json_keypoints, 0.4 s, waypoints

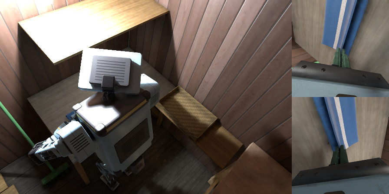R 354 -106 47, 52 2 -85, 85 2 52, 3. L 349 115 47, 53 1 -85, -85 -2 -53, 3. Base. Camera -436 361 1446, 34 -47 -81, -70 -70 11
{"right": {"points": [291.1, -108.9, 149.5, 343.9, -106.4, 41.2, 363.4, -106.0, 53.1]}, "left": {"points": [285.8, 113.3, 149.4, 339.2, 114.5, 41.3, 358.5, 115.0, 53.2]}, "base": [0.0, 0.0, 0.000]}

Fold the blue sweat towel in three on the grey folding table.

{"right": {"points": [285.5, -109.1, 145.4, 334.2, -106.8, 34.1, 366.0, -106.1, 54.4]}, "left": {"points": [280.0, 113.0, 144.9, 328.8, 114.2, 33.7, 360.6, 115.0, 54.0]}}
